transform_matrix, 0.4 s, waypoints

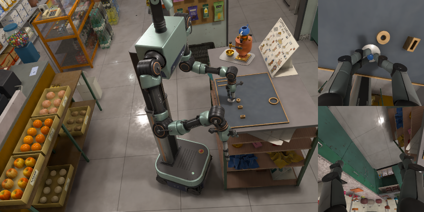R 520 -350 1143, 29 0 -96, 0 100 0, 126, tips 0 -75 146, 12 74 147, -12 74 147. L 389 232 900, 0 0 -100, 53 -85 0, 5, tips 0 13 146, 12 -8 146, -12 -11 147. Base. Camera 682 -1104 2268, -41 58 -70, 90 40 -19
right matrix: -0.956 0.000 0.293 0.520 0.001 1.000 0.002 -0.350 -0.293 0.002 -0.956 1.143; gripper: 0.126; thumb: 0.000 -0.075 0.146; index: 0.012 0.074 0.147; middle: -0.012 0.074 0.147
left matrix: 0.845 0.534 0.001 0.389 0.534 -0.845 0.005 0.232 0.004 -0.003 -1.000 0.900; gripper: 0.005; thumb: 0.000 0.013 0.146; index: 0.012 -0.008 0.146; middle: -0.012 -0.011 0.147
base: 0.000 0.000 0.000

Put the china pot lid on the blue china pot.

left matrix: 0.818 0.575 -0.004 0.390 0.575 -0.818 -0.002 0.256 -0.004 -0.001 -1.000 0.951; gripper: 0.000; thumb: 0.000 0.007 0.144; index: 0.012 -0.006 0.146; middle: -0.012 -0.005 0.145
